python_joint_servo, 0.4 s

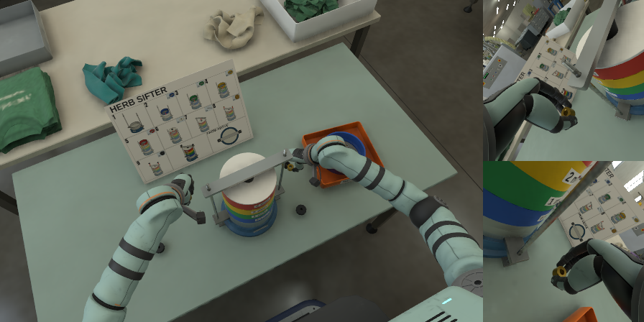R joints 42 35 -28 90 67 -80 28, 571 -167 99, 0 0 -100, 86 50 0, 14, tips 13 28 103, 17 55 105, 3 54 104. L joints 65 56 -44 102 90 -84 49, 557 161 254, 0 0 -100, -87 50 0, 14, tips 13 -25 104, 18 -51 105, 3 -52 105. Torso joints 256. Base. Camera 194 154 1062, 43 -18 -89, -43 -90 -3
right.servo_j([0.727, 0.612, -0.481, 1.576, 1.162, -1.389, 0.495])
right.gripper.move(0.014)
right.move_thumb(0.013, 0.028, 0.103)
right.move_index(0.017, 0.055, 0.105)
right.move_middle(0.003, 0.054, 0.104)
left.servo_j([1.135, 0.980, -0.761, 1.783, 1.566, -1.469, 0.863])
left.gripper.move(0.014)
left.move_thumb(0.013, -0.025, 0.104)
left.move_index(0.018, -0.051, 0.105)
left.move_middle(0.003, -0.052, 0.105)
torso.move(0.256)
base.move(0.000, 0.000, 0.000)

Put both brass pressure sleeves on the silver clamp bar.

right.servo_j([0.880, 0.693, -0.440, 1.706, 1.380, -1.663, 0.712])
right.gripper.move(0.000)
right.move_thumb(0.013, 0.035, 0.101)
right.move_index(0.017, 0.050, 0.103)
right.move_middle(0.003, 0.052, 0.104)
left.servo_j([1.255, 0.998, -0.762, 1.781, 1.686, -1.563, 0.927])
left.gripper.move(0.000)
left.move_thumb(0.014, -0.032, 0.102)
left.move_index(0.018, -0.045, 0.103)
left.move_middle(0.003, -0.050, 0.104)
